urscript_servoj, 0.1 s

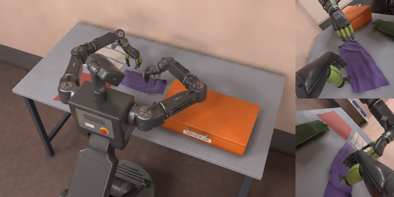R joints 91 38 -95 96 112 -54 -41, 472 -55 78, 5 1 -100, -1 100 1, 36, tips 15 21 124, 21 73 125, 4 72 125, -13 73 121, -27 75 110. L joints 86 25 -87 52 124 -79 -65, 564 114 77, -14 -2 -99, 0 100 -2, 37, tips 15 -21 124, 21 -72 125, 4 -73 126, -13 -72 121, -28 -75 109. Torso joints 333. Base. Camera -876 -674 1562, 61 29 -74, 41 -91 -2
servoj([1.5948, 0.6577, -1.6598, 1.6685, 1.9545, -0.9349, -0.7197]) # right
rq_move(159) # right
set_thumb([0.015, 0.021, 0.124]) # right
set_index([0.021, 0.073, 0.125]) # right
set_middle([0.004, 0.072, 0.125]) # right
set_ring([-0.013, 0.073, 0.121]) # right
set_little([-0.027, 0.075, 0.110]) # right
servoj([1.5040, 0.4435, -1.5126, 0.9157, 2.1636, -1.3821, -1.1271]) # left
rq_move(157) # left
set_thumb([0.015, -0.021, 0.124]) # left
set_index([0.021, -0.072, 0.125]) # left
set_middle([0.004, -0.073, 0.126]) # left
set_ring([-0.013, -0.072, 0.121]) # left
set_little([-0.028, -0.075, 0.109]) # left
set_torso([0.333])
set_base([0.000, 0.000, 0.0000])

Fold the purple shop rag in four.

servoj([1.5911, 0.6131, -1.6608, 1.6529, 1.9359, -0.9217, -0.6878]) # right
servoj([1.4987, 0.4041, -1.5074, 0.8996, 2.1523, -1.3668, -1.1084]) # left
rq_move(156) # left
set_thumb([0.015, -0.020, 0.125]) # left
set_little([-0.028, -0.074, 0.109]) # left
set_base([0.000, 0.000, 0.0001])
